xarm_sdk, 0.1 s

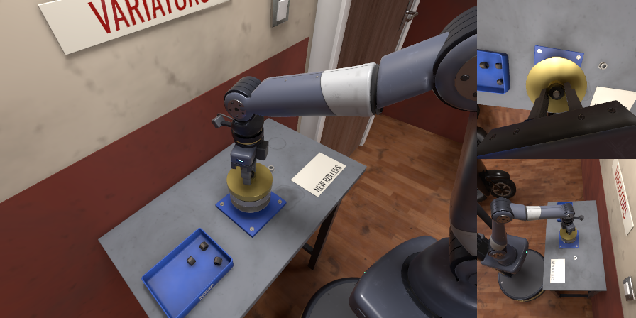R 480 240 140, 0 0 -100, 64 -77 0, 33. Camera 108 459 631, 63 -32 -71, -51 -86 -6
arm.set_servo_cartesian([479.8, 240.5, 139.6, 179.8, -0.1, 40.0])
arm.set_gripper_position(254)

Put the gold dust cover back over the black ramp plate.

arm.set_servo_cartesian([479.8, 240.1, 133.9, 179.8, -0.3, 40.0])
arm.set_gripper_position(0)
